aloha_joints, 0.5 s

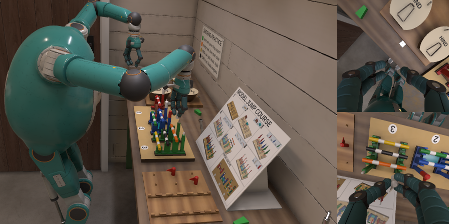R joints 83 65 -59 101 94 -98 -50, 465 -231 165, -1 0 -100, -26 97 0, 3, tips 0 -11 145, 12 10 146, -12 8 147. L joints 88 103 -68 131 -73 86 4, 316 332 189, 1 0 -100, 70 -72 1, 28, tips 0 23 145, 12 -22 146, -12 -22 147. Torso joints 480. Base. Camera 203 -1318 685, 18 89 -42, 98 -16 9
[1.533, 1.792, -1.194, 2.293, -1.266, 1.495, 0.064, 0.22, 0.000, 0.023, 0.145, 0.012, -0.022, 0.146, -0.012, -0.022, 0.147, 1.454, 1.136, -1.028, 1.766, 1.645, -1.707, -0.881, 0.02, 0.000, -0.011, 0.145, 0.012, 0.010, 0.146, -0.012, 0.008, 0.147, 0.480, 0.000, 0.000, 0.000]

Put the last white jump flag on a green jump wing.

[1.533, 1.793, -1.194, 2.293, -1.265, 1.495, 0.064, 0.22, 0.000, 0.024, 0.145, 0.012, -0.022, 0.146, -0.012, -0.022, 0.147, 1.461, 1.059, -1.044, 1.707, 1.609, -1.704, -1.053, 0.00, 0.000, -0.005, 0.143, 0.012, 0.006, 0.144, -0.012, 0.003, 0.145, 0.480, 0.000, 0.000, 0.000]
